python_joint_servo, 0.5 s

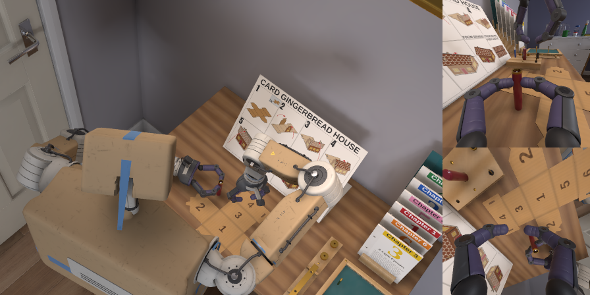R joints 115 20 -117 109 -63 15 45, 368 -169 110, -2 4 -100, -67 74 4, 24, tips 0 -21 130, 0 20 131. L joints 44 21 -80 74 -7 30 131, 400 -74 65, 12 -99 -3, -99 -12 0, 8, tips 0 14 129, 0 -11 130. Torso joints 437. Base. Camera -429 -382 1628, 51 20 -84, 47 -88 8
right.servo_j([2.009, 0.352, -2.043, 1.905, -1.103, 0.263, 0.793])
right.gripper.move(0.024)
right.move_thumb(0.000, -0.021, 0.130)
right.move_index(0.000, 0.020, 0.131)
left.servo_j([0.776, 0.361, -1.396, 1.298, -0.119, 0.530, 2.292])
left.gripper.move(0.008)
left.move_thumb(0.000, 0.014, 0.129)
left.move_index(0.000, -0.011, 0.130)
torso.move(0.437)
base.move(0.000, 0.000, 0.000)

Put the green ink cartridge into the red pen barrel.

right.servo_j([2.104, 0.669, -2.153, 2.125, -1.139, 0.202, 0.295])
left.servo_j([0.776, 0.360, -1.397, 1.295, -0.120, 0.530, 2.292])
left.gripper.move(0.000)
left.move_thumb(0.000, 0.001, 0.122)
left.move_index(0.000, 0.011, 0.113)
